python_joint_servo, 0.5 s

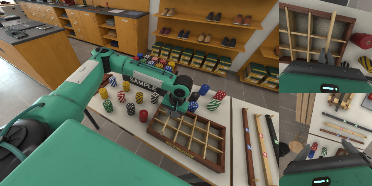R joints 103 47 -92 66 -85 101 -93, 703 -422 262, 0 1 -100, -92 -40 0, 110. L joints 87 22 -93 114 87 -87 -93, 449 9 78, -3 0 -100, 9 100 0, 5. Torso joints 613. Base. Camera 127 33 563, 61 29 -74, 43 -90 0
right.servo_j([1.806, 0.815, -1.597, 1.158, -1.475, 1.765, -1.631])
right.gripper.move(0.110)
left.servo_j([1.510, 0.383, -1.631, 1.996, 1.512, -1.516, -1.615])
left.gripper.move(0.005)
torso.move(0.613)
base.move(0.000, 0.000, 0.000)

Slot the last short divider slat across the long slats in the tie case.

left.servo_j([1.486, 0.382, -1.642, 1.975, 1.503, -1.499, -1.633])
left.gripper.move(0.000)
